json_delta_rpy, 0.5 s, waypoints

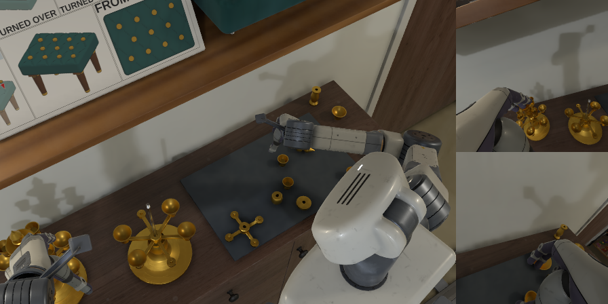R 517 -318 128, 24 16 -96, 50 -86 -2, 59, tips 16 9 124, 24 84 125, 6 84 125, -10 40 66, -22 39 59. L 400 361 521, 0 -34 -94, -100 0 0, 96, tips 15 12 123, 21 -106 124, 4 -106 125, -13 -107 122, -28 -104 102. Base. Camera -28 391 1351, 41 -39 -83, -68 -73 1

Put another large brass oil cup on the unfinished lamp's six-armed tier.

{"right": {"position": {"x": -14.4, "y": -194.3, "z": -23.3}, "rotation": {"roll": -1.7, "pitch": 1.9, "yaw": -20.0}, "thumb": {"thumb_x": 0.0, "thumb_y": -0.7, "thumb_z": 0.0}, "index": {"index_x": 0.0, "index_y": 0.2, "index_z": 0.0}, "middle": {"middle_x": 0.0, "middle_y": 0.1, "middle_z": 0.0}, "ring": {"ring_x": -0.1, "ring_y": -0.3, "ring_z": -0.3}, "little": {"little_x": 0.9, "little_y": -0.1, "little_z": 0.1}}, "left": {"position": {"x": 0.1, "y": 0.4, "z": -0.2}}, "base": {"forward": 0.0, "left": 0.1, "turn_left": 0.0}}
